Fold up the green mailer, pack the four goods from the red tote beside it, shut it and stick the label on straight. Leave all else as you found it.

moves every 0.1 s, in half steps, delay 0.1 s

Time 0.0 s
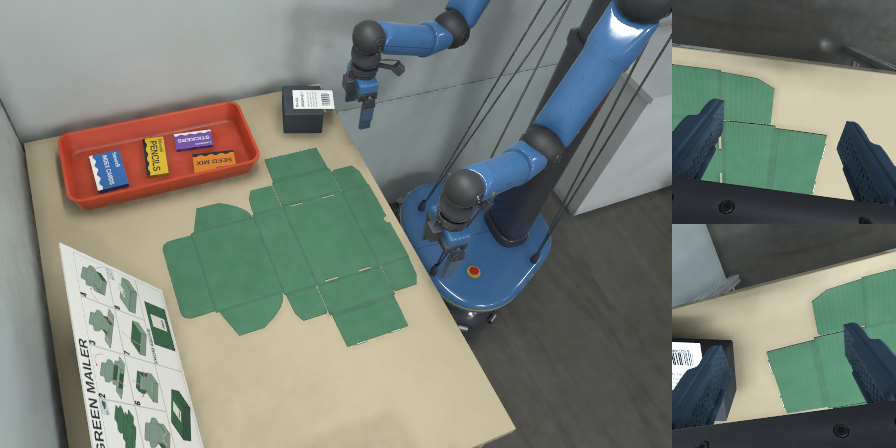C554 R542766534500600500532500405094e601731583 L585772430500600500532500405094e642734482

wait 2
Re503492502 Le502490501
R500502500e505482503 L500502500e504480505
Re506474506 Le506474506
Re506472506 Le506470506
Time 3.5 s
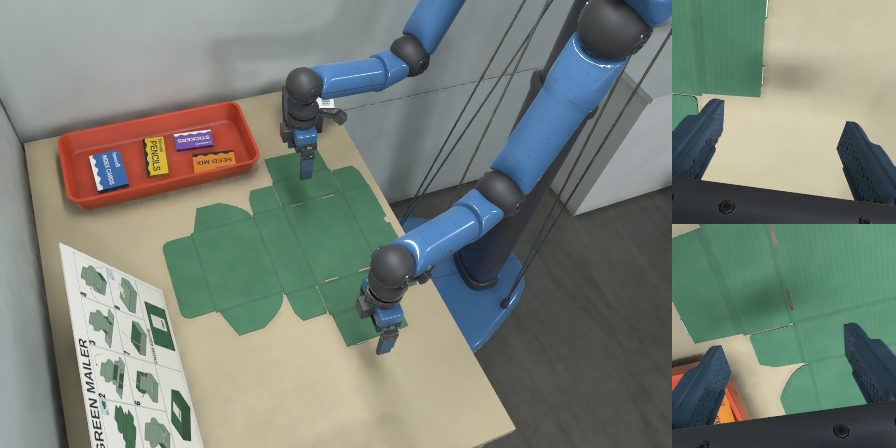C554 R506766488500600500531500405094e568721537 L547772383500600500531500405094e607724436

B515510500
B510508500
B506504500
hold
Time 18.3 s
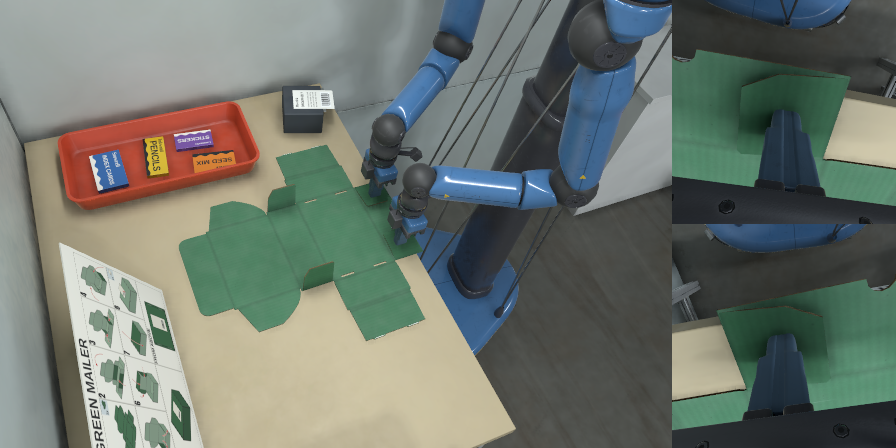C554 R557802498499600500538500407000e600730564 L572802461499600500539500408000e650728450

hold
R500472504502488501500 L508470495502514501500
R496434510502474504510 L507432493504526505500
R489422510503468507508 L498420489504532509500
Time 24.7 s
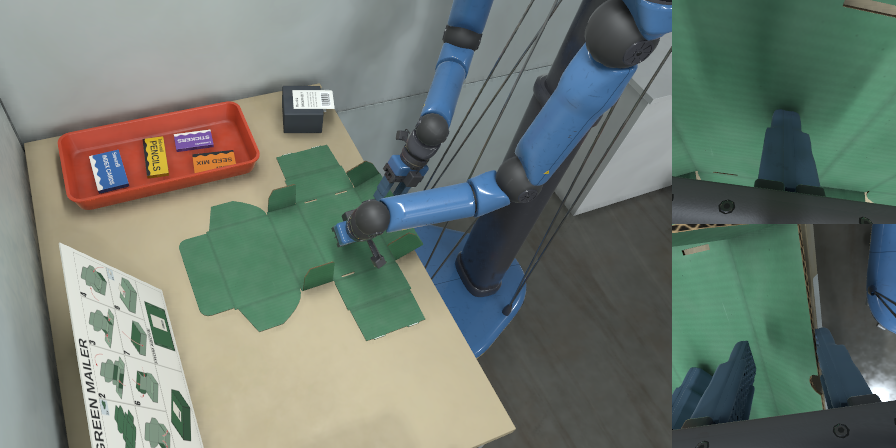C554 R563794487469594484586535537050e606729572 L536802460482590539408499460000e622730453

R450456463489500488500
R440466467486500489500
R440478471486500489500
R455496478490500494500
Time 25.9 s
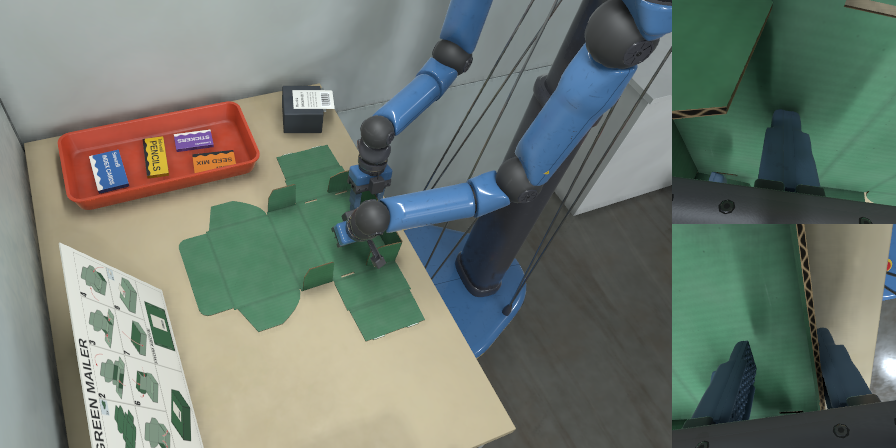C554 R549797479501598481592506539050e598731553 L536803460482590539408499460000e622730453

R497538498
R498536499
R498530499 L503514502499500497540
R497520498 L502492501499500497540
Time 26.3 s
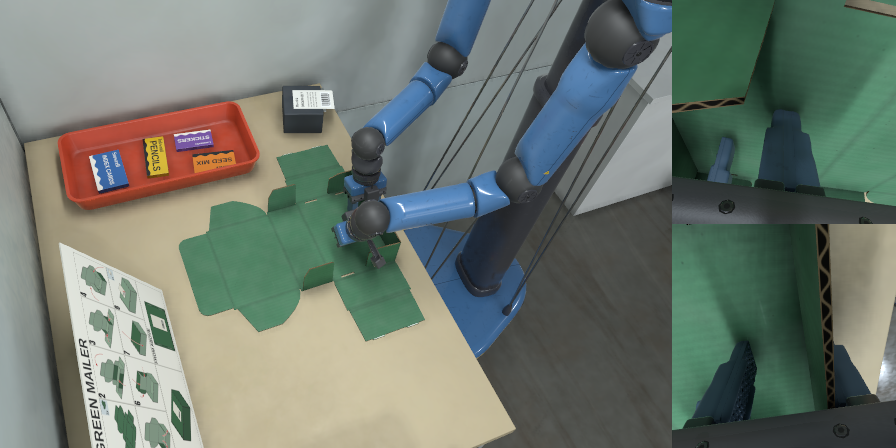C554 R549803478506599484591501540049e594730549 L536802460482590539408499460000e622730453

L500468500499500497540
R497520501 L482456487493500496540
L469468474486500491540
L455486459479500489540
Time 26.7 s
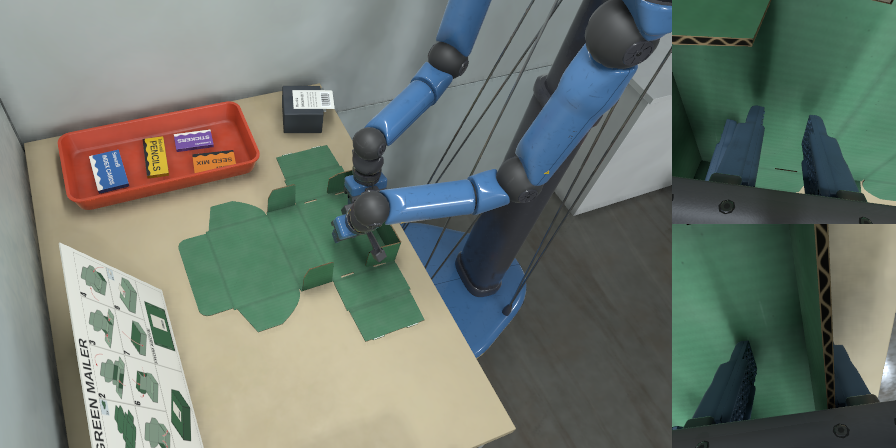C554 R549804478505599484592502540049e594730549 L535796459485592535408500460041e622730453

L443500448471500486540
L438504442467500484532
L440504441469500485500
L452504441473500487500
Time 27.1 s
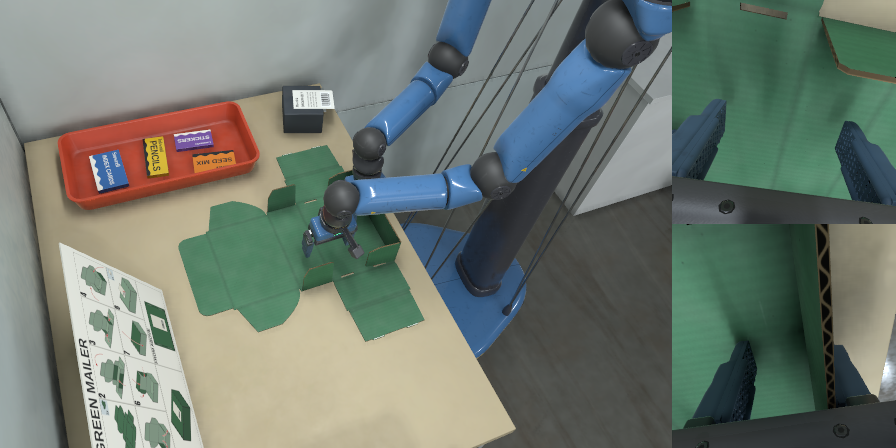C554 R549804478505599484592502540049e595730549 L523795448494599514408500460094e607726451

L465502443478500491500
L489502443485500493500
L508502443
L519502443
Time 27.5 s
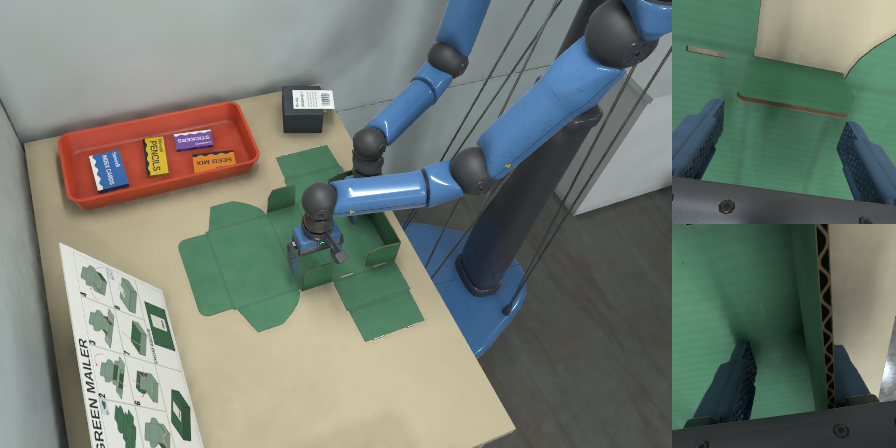C554 R549804478505599484592502540049e595730549 L518795435500600500408500460094e595721449

L519502448
L510504469
hold
L497502498
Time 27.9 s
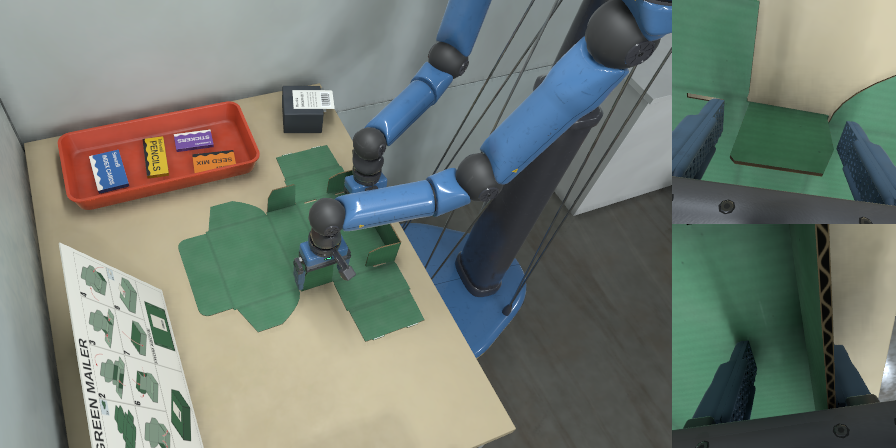C554 R549804478505599484592502540049e595730549 L522795427500600500408500460094e597722446

hold
hold
L500504500
L505502503
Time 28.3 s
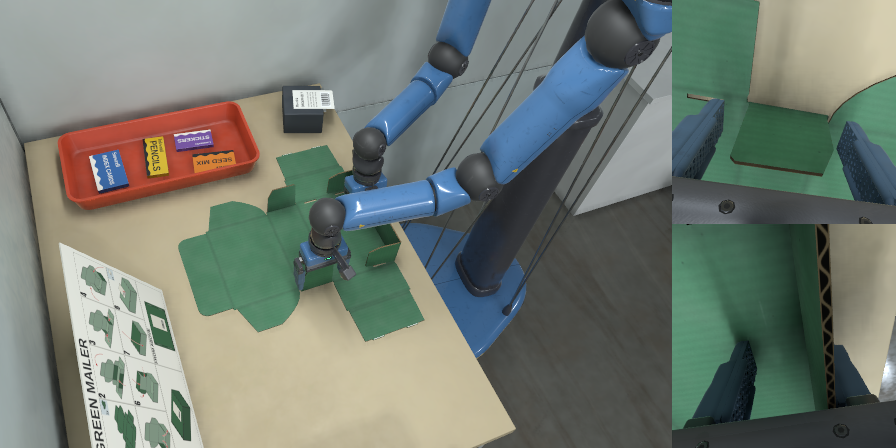C554 R549804478505599484592503540049e595730549 L522795427500600500408500460094e598722446

L511498505
L515490507
L522482509
L532476513
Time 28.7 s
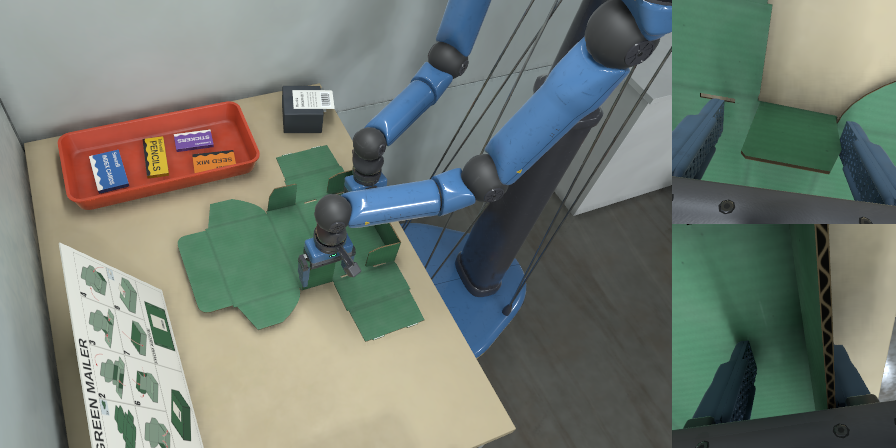C554 R549804478505599484592502540049e595730549 L525793428499600500408499460094e601724447

L538476515
L544480516
L548486518
L549492519
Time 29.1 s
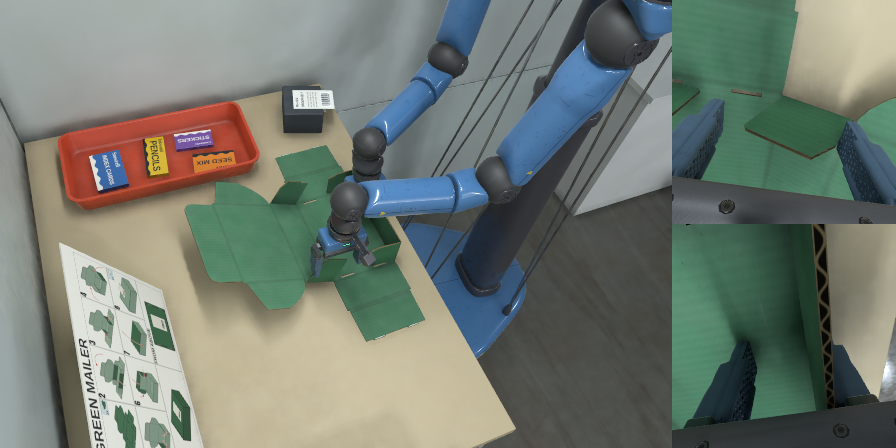C554 R549804478505599483591502540049e595730549 L532786431497600499408497460094e609727449

L551500520
L553506521
L551514520
L545520519
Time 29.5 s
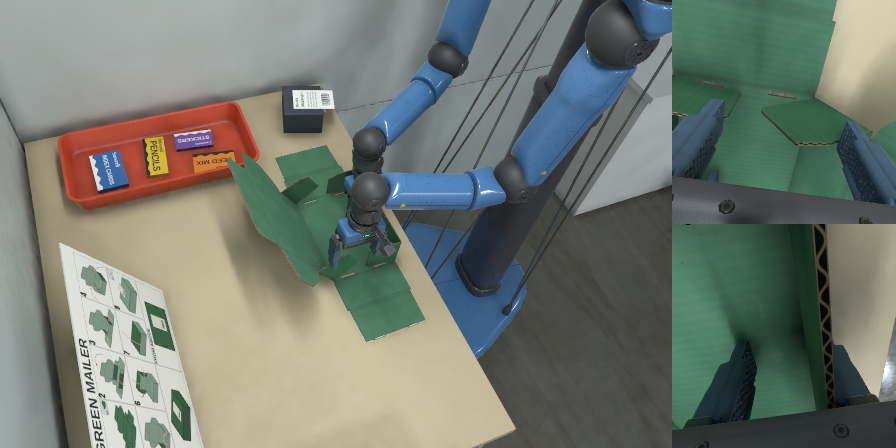C554 R549804478505599483591503540049e595730549 L541783435497600499408496460094e619729452

L538524515
L529524511503500492485
L522524507
L517522506
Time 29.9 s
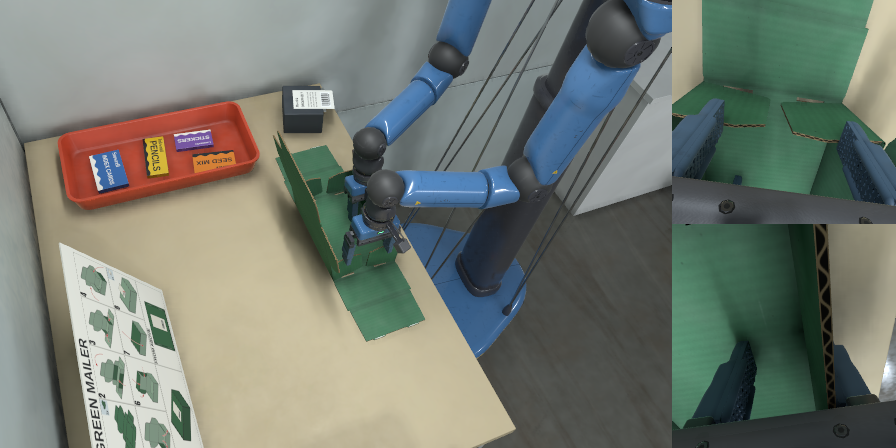C554 R549804478504598483591503540049e594730549 L548784438496600499408496460093e627730454

L516522505
hold
hold
hold
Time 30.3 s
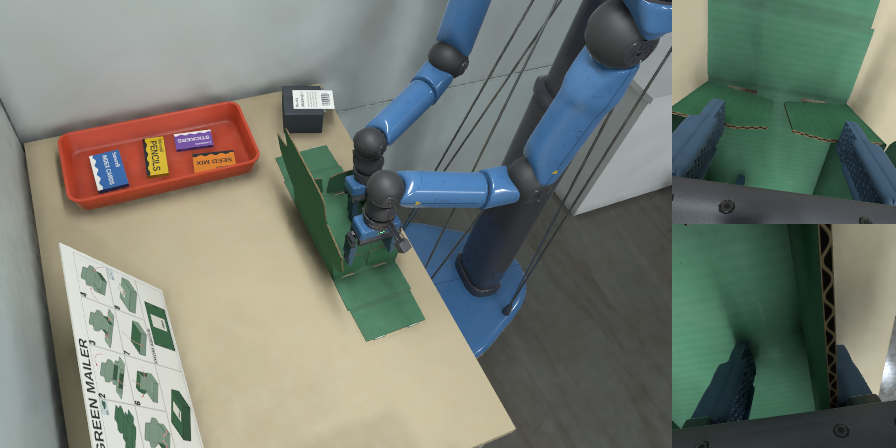C554 R549804478504598483591503540050e595730549 L549785438498600500408498460090e628730454

L504518500499502497500
hold
hold
R502506501
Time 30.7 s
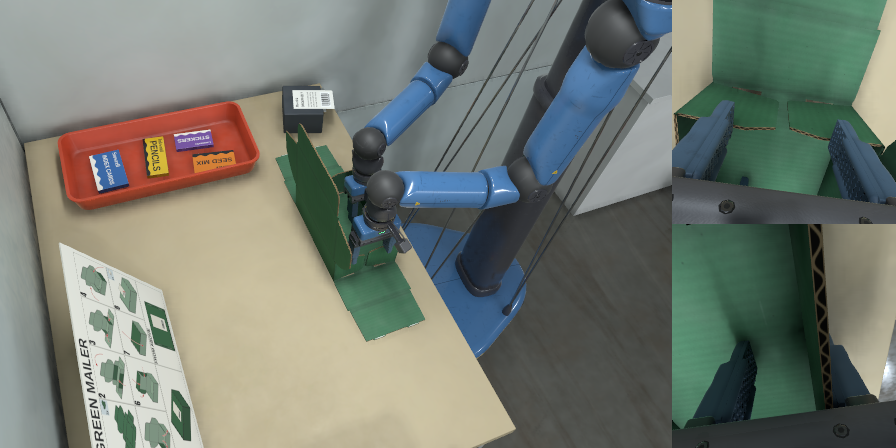C554 R549804478505599483591502540049e594730549 L550785438500600500408500460079e628730454

R504486500
R504446500
R500410500
R498400503501502498500 L506518499
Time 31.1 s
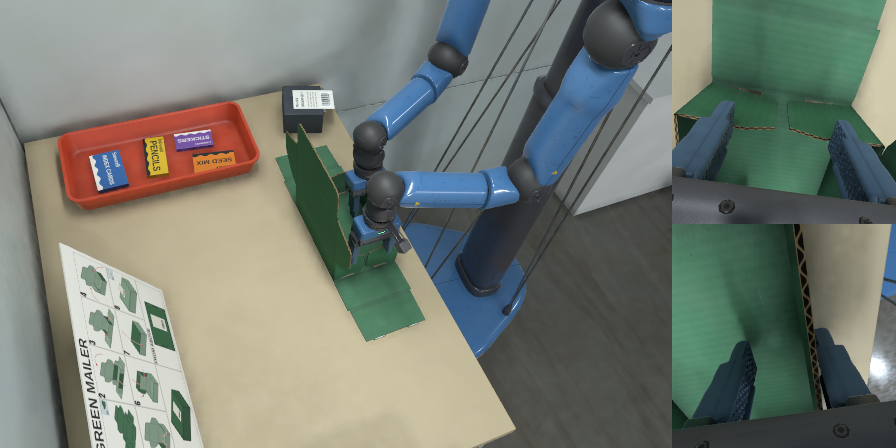C554 R549793479506598484591501540049e595730550 L550785438499600500408499460079e628731454

R495410508501506498493
R484444518503516499500
R475480532504528498485
R470498540506534499500
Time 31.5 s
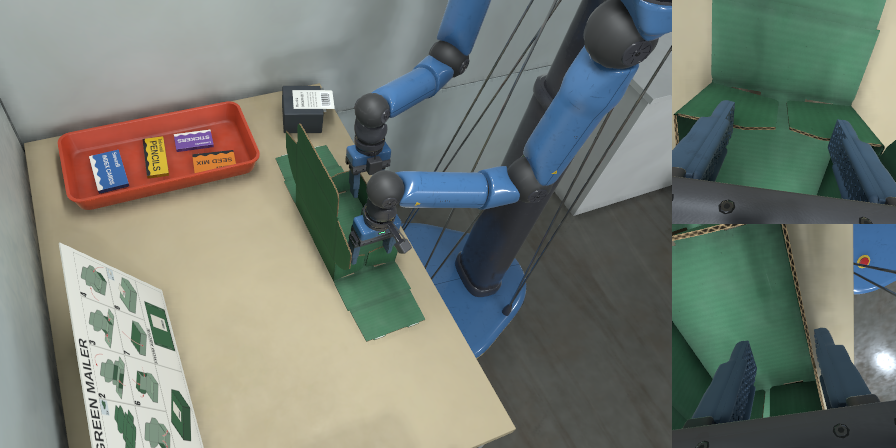C554 R547780482505599484595500532049e596730551 L550785438499600500408500460078e628730454

R466500542506534499485
R466500542506536499500
R466500542506536499493
R466502542504536500500
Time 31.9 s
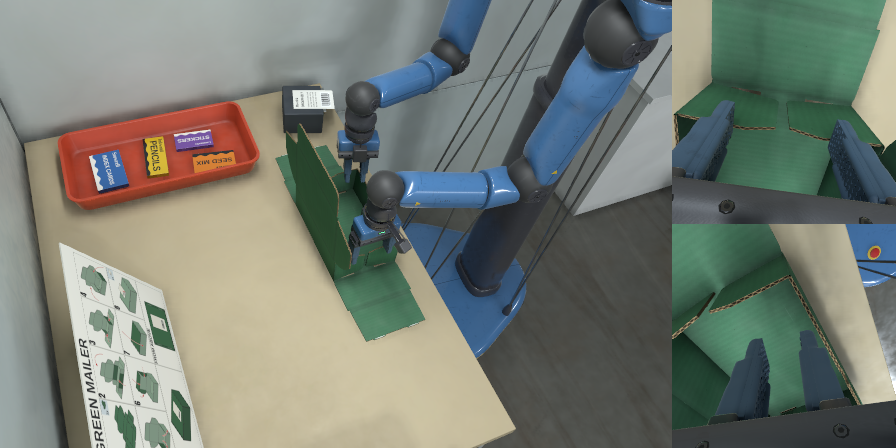C554 R540780492502599487600498505021e597730553 L550785438499600500408500460078e628730454

R468502543506536502493
R468502543507536500500
R466500542506534499494
R466500542504534500500
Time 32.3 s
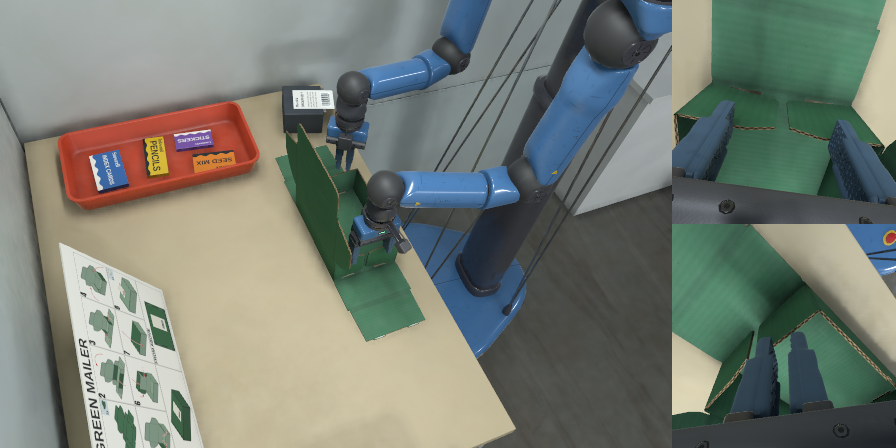C554 R533780502499600490598498478007e597731554 L550785438499600500408500460078e628730454

R466502542504536500495
R466502542506536499500
R466502542507534500500
R464502546507534500500
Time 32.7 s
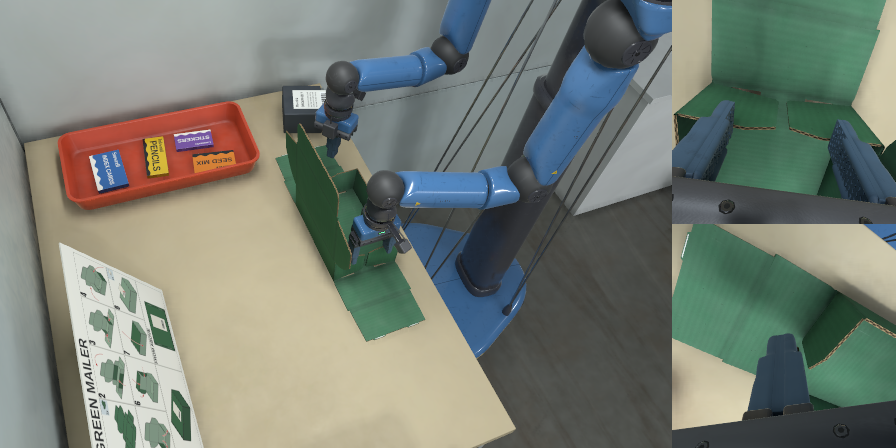C554 R526780511498600494588499453000e596731555 L550785438499600500408500460078e628730454

R460504548504536500500
R460504548504536500500
R460504548506536499500
R458504547506536499500
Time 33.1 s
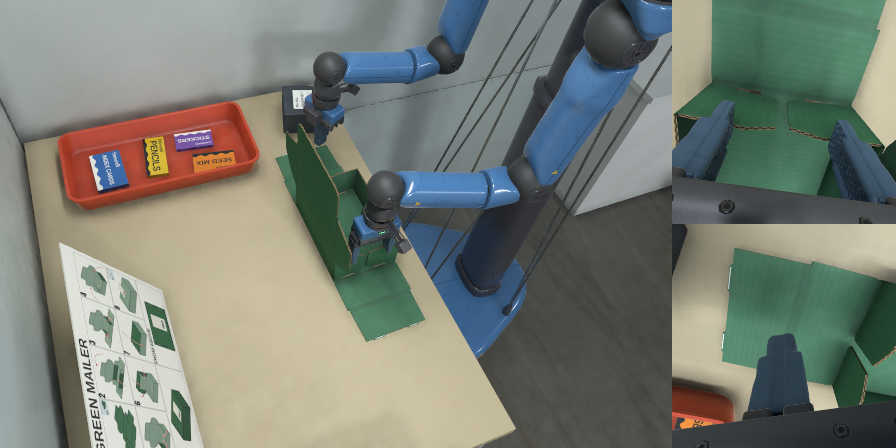C554 R518781522497600498572501431000e594730554 L550785438499600500408500460078e628730454

R458506547506536502500
R460506548506534502500
R464508546506534499500
R469524535504528500500
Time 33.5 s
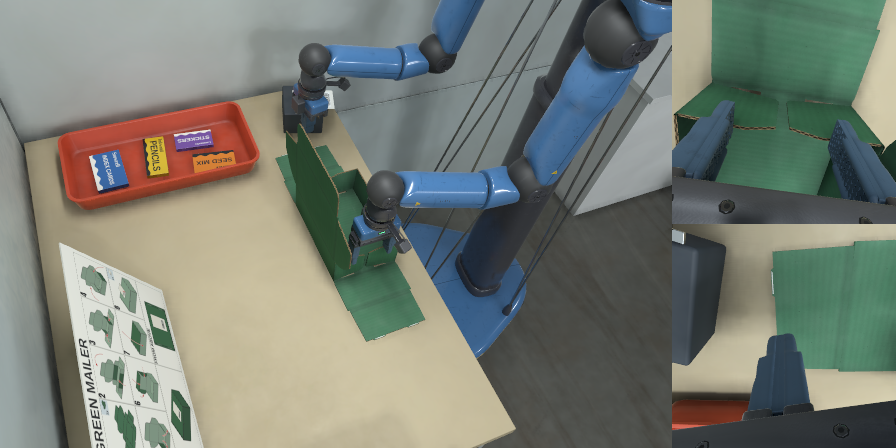C554 R509782535498600503548504412000e587729554 L550785438499600500408500460078e628730454

R478544524504518500500
R488564511502508501500
R496572502
R501550498500500500500
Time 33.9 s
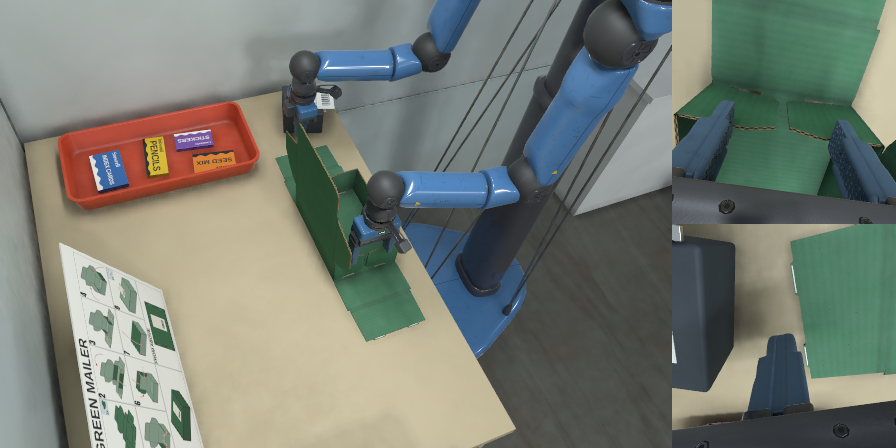C554 R506793538498600504540505409000e584729554 L550785438499600500408500460078e628730454

hold
hold
hold
hold
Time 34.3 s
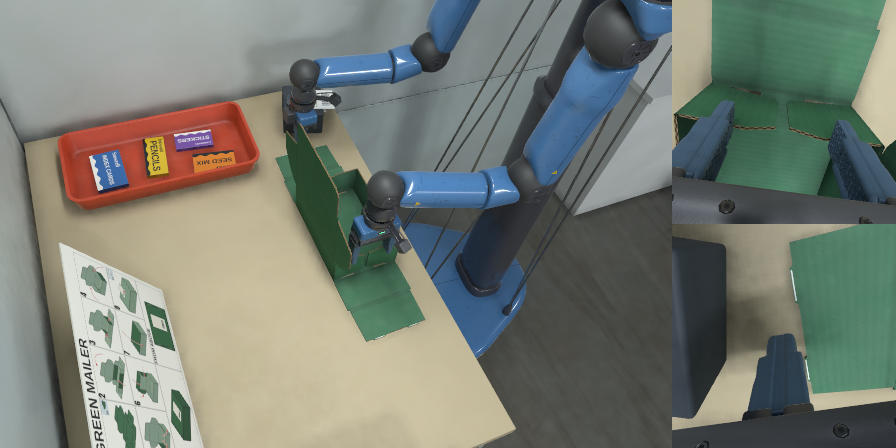C554 R506797538498600504541505409000e584729554 L550785438499600500408500460078e628730454

hold
R498502499
R498502496
hold
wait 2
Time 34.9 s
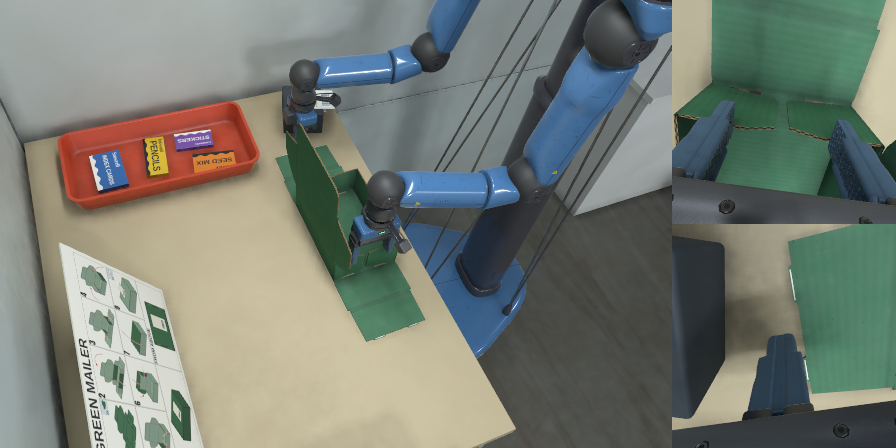C554 R506797538498600504541505409000e584729554 L550785438499600500408500460078e628730454

R498520499
R498540499
R499538497
R502526494
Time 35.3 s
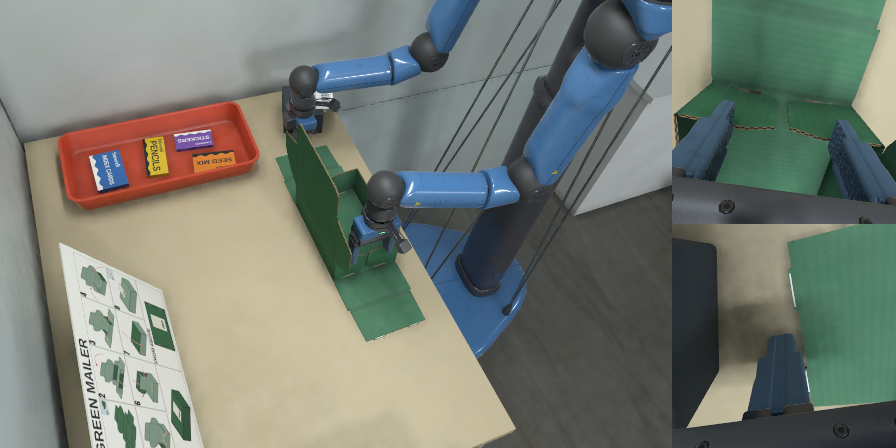C554 R506803538498600504541505409000e583729553 L550785438499600500408500460078e628730454

R502512489
R503502488
R504498490
R502492494
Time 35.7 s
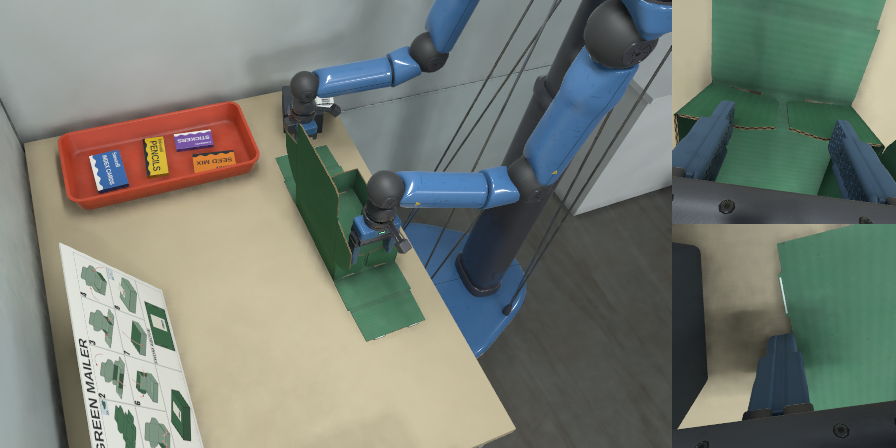C554 R506804536498600505541505409000e583729553 L550785438499600500408500460078e628730454

R502480494
R503470492
R505464489
R505460484
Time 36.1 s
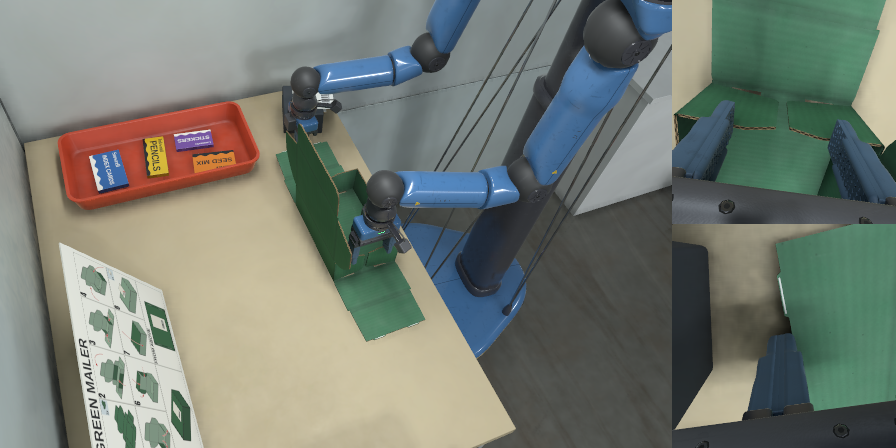C554 R506800536497600505540506409000e584729553 L550785438499600500408500460078e628730454

R508458479
R511460471
R514464466
R516468463
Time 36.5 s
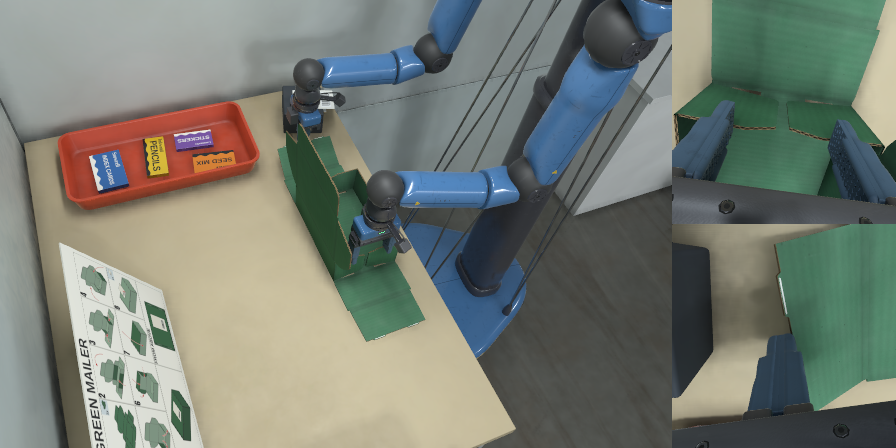C554 R508791532497600505540506409000e586729553 L550785438499600500408500460078e628730454

R518476460495500497500
R519488455490500494500
R521504452492500495500
R522510450497500498517
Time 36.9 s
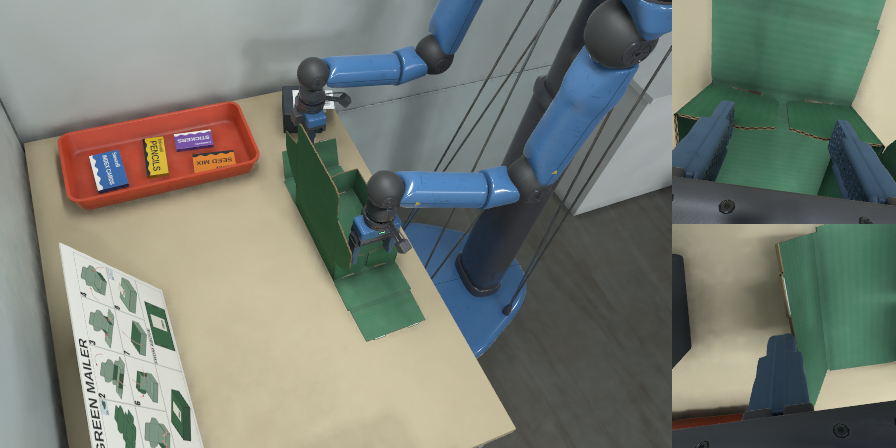C554 R512786523499600501540501409000e586729552 L550785438499600500408500460078e628730454

R517486461498500499500
R512456470498500499539
R512448465495500497500
R517456454490500496540
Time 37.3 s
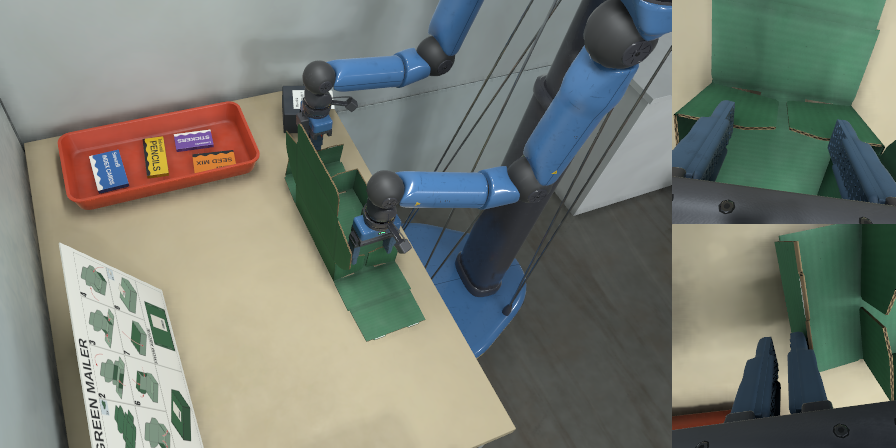C554 R516781516500600500540500409020e587729551 L550785438499600500408500460078e628730454

R524474444485500493531
R526492436482500491526
R527510434480500490500
R525520438478500491500
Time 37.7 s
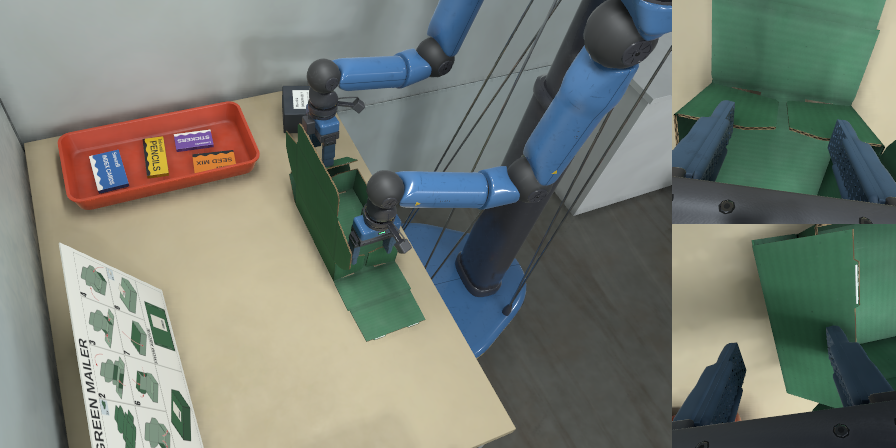C554 R521777503505599489540488409068e586729549 L550785438499600500408500460078e628730454

R524532444479500492500
R520540453485500493500
R512542470495500504500
R501542487505500515496
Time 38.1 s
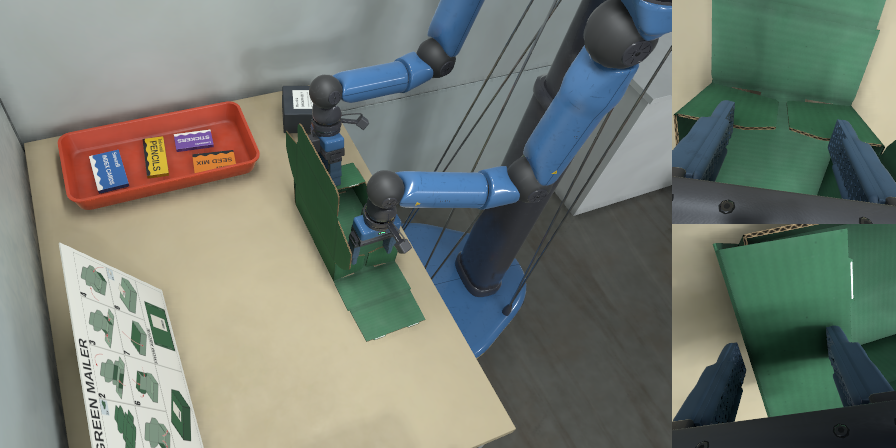C554 R525783492510597476539474412068e587729549 L550785438499600500408500460078e628730454

R495538497511502524500
R492534502514502530486
R489532507513504532500
R486532508510504532469
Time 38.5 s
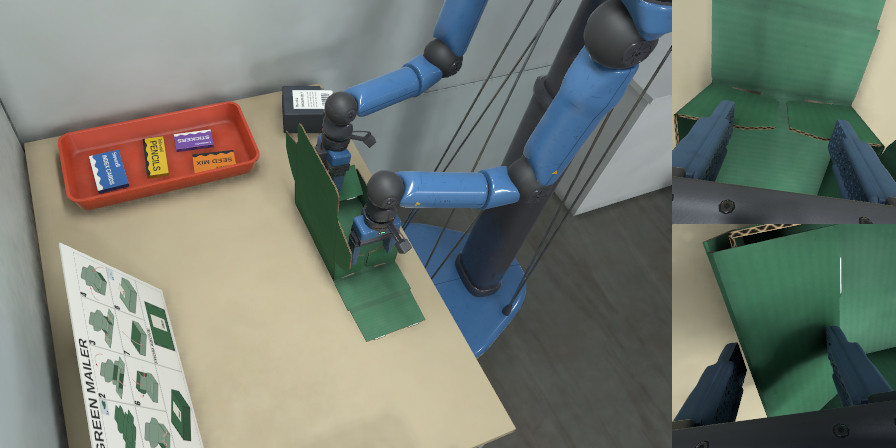C554 R525791492491598484541489410060e592730550 L550785438499600500408500460078e628730454

R482542517505504534500
R483540515497502531500
R489524510497500519500
hold
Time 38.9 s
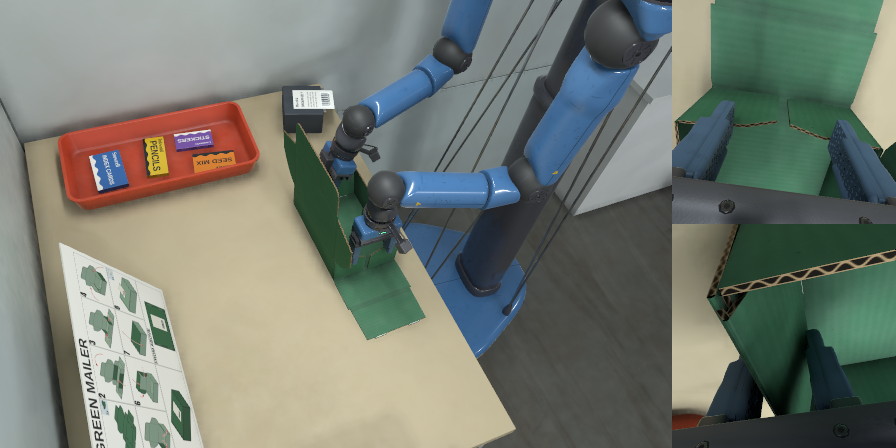C554 R522798494469594485541499409036e598731555 L550785438499600500408500460078e628730454

hold
R494508501500500500487
R493512503500498500473
R493510503
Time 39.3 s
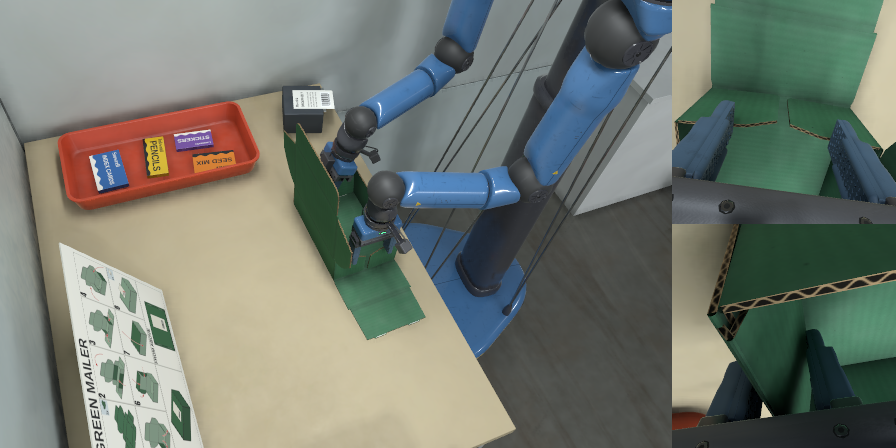C554 R522799494467593484541499409036e599731556 L550785438499600500408500460078e628730454

R496506502503500499500
hold
hold
hold
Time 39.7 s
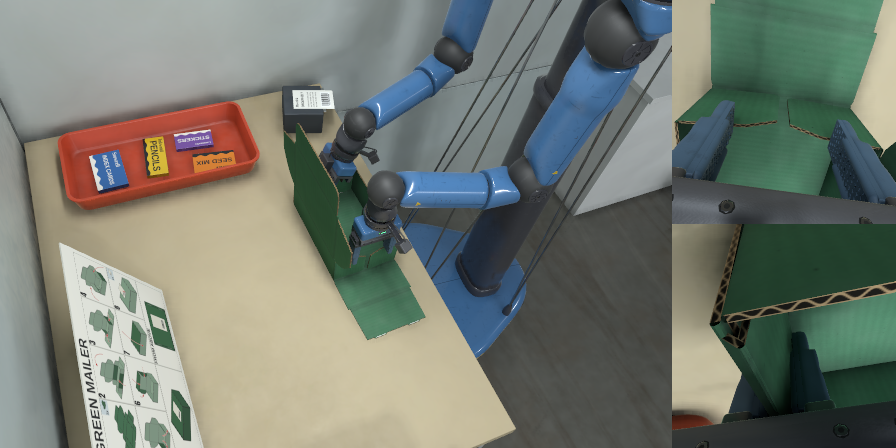C554 R521800494467593485542500409015e599731556 L550785438499600500408500460078e628730454

R497502501501500498494
R497512501
R497526501
R497540501
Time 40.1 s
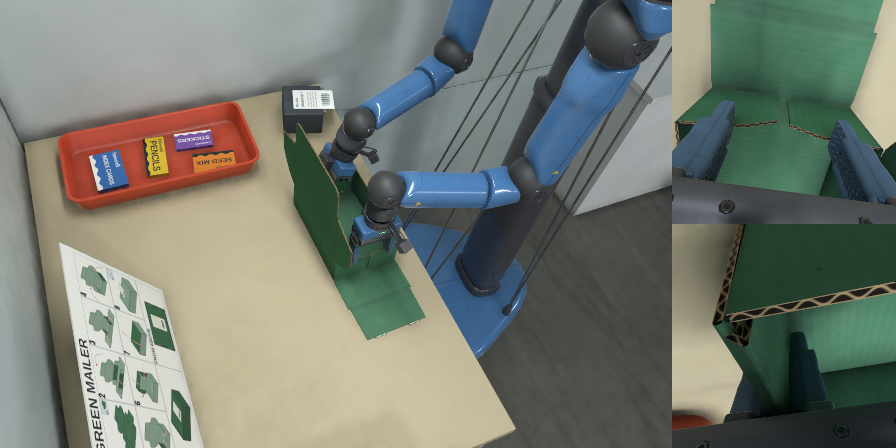C554 R521800495467593485542500409014e599731555 L550785438499600500408499460078e628730454

R498552499
R500548500
R500544500501502498490
R498540499498502499509
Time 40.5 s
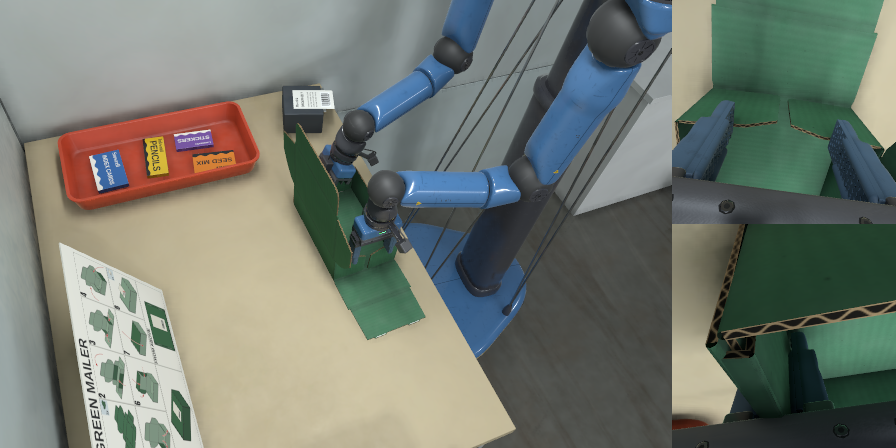C554 R521802495467593486542501409014e598730554 L550785438500600500408500461078e628730454

R498540499500500500520
hold
hold
R496536500498502503500
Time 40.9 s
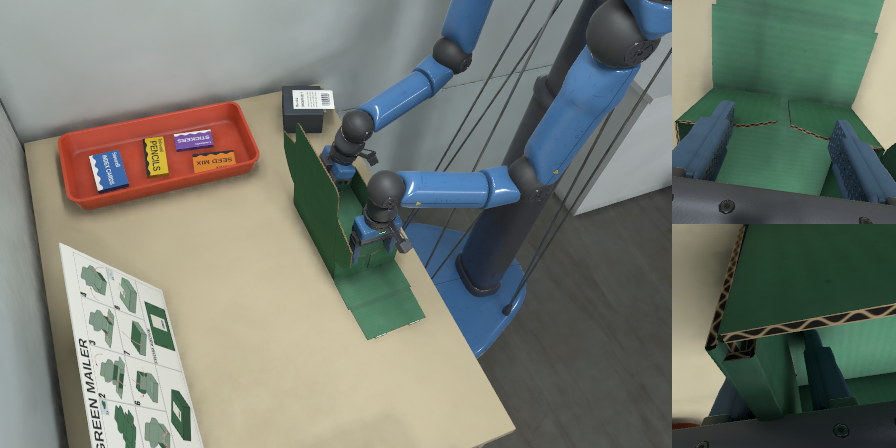C554 R522802495469594486542500409034e598731554 L550785438500600500408500461078e627730454

R494536501501504506500
R491538511512508510500
R488538519521510516500
R490536515516510515503
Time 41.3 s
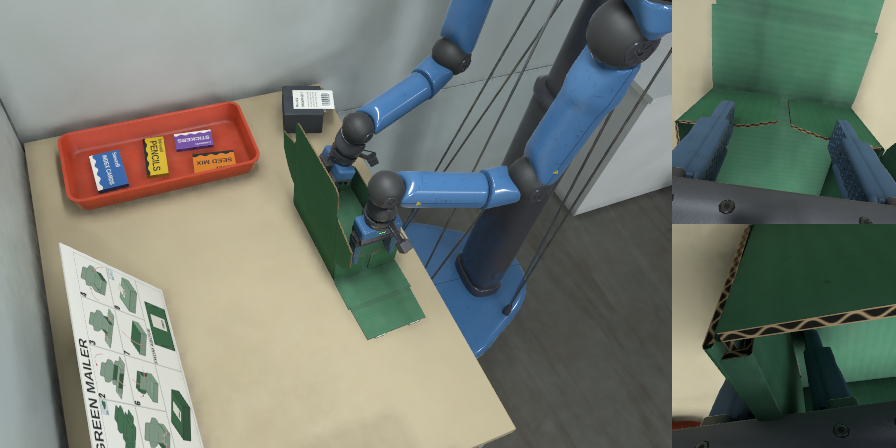C554 R521802496467594492540506409034e597730554 L550785438500600500408500460078e628730454

hold
hold
hold
hold
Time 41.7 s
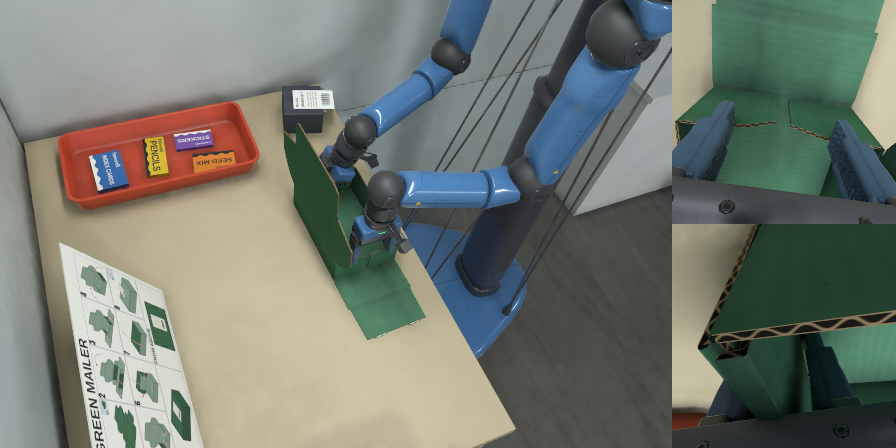C554 R521802497465594497538511408036e596730553 L550785438500600500408500460078e628730454

hold
R500526493490498501482 L503494495498484499497
R505514484479494496500 L505474489498470499487
R503512488482496498500 L503470483497464501500
L506482483498464499481
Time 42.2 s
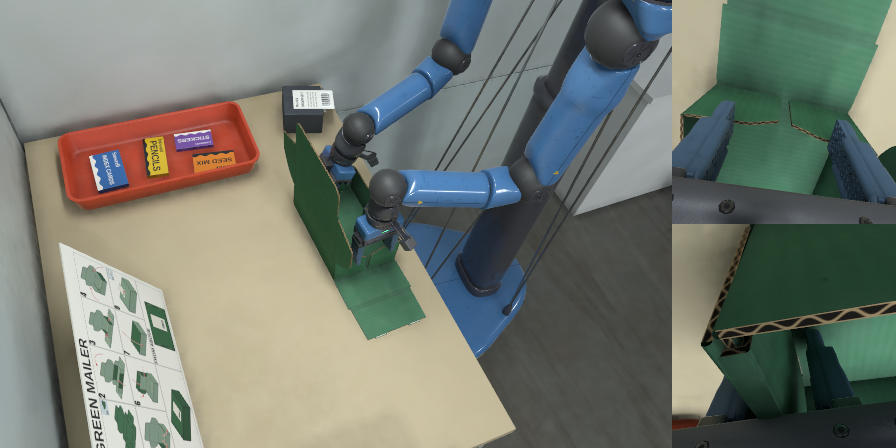C554 R521802495469594489541503409037e598731554 L551782437500600500413500450071e628731454

L506494483500464500500
L505500482499464502487
L505502482497466501500
L505502482498466499488
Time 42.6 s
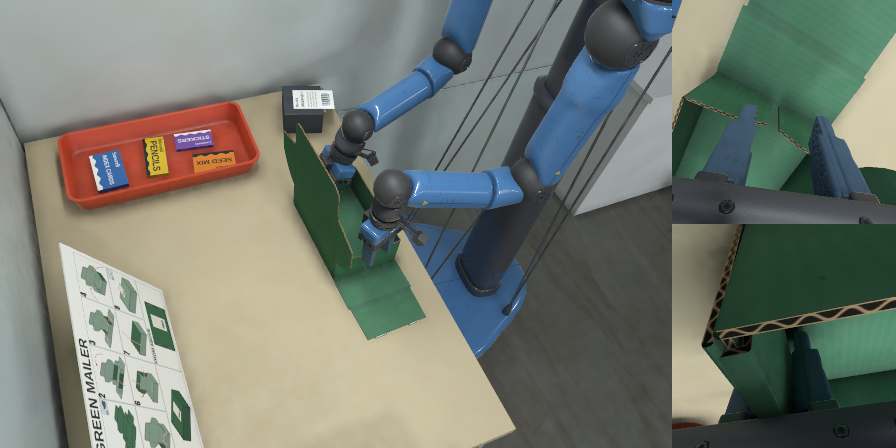C554 R521802494469594485541500409018e598731555 L553780434500600499430499428039e629731454

L506502483498464499500
L507502481498464499489
L507502478497464501500
L507502478499466502492
